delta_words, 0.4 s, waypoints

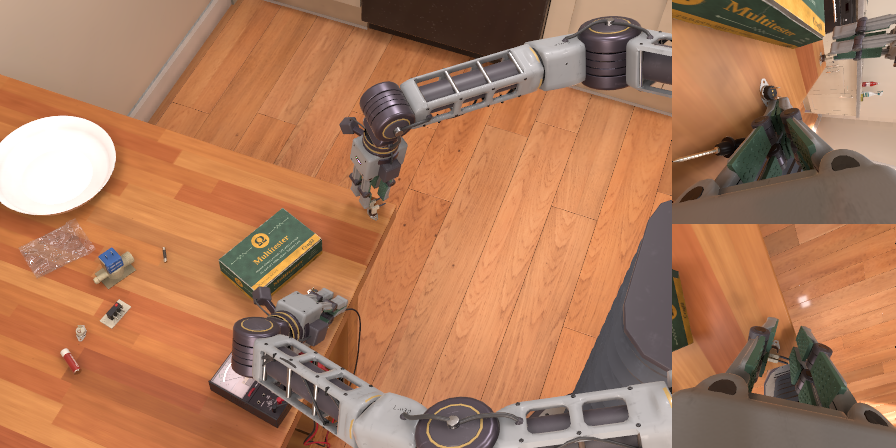R 48 1385 1062, -10 99 7, 86 5 51, 27. L -25 1411 837, 48 56 67, 26 -83 50, 0. Camera 1429, -1 82 58, 100 1 0

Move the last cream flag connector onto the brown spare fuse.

R left 2 down 13 away 1 tipaway 0 close 27 L right 2 down 25 near 1 tipnear 2
